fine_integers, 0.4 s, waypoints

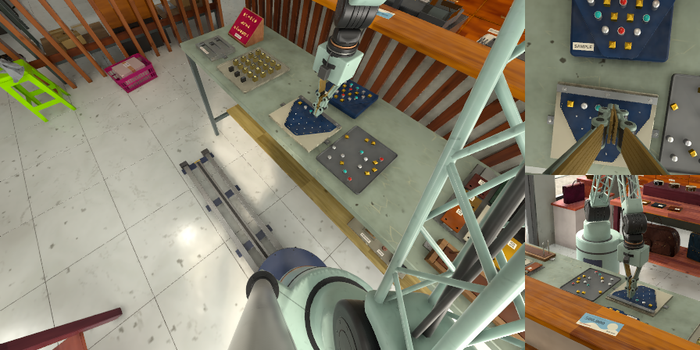R 658 345 913, 0 0 -100, -34 -94 0, 0. Camera 34 243 1457, 38 24 -89, 52 -85 0
65793,34518,91290,-30921,5501,-11,0

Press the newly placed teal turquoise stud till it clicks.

65787,34518,90484,-30929,5508,16,35
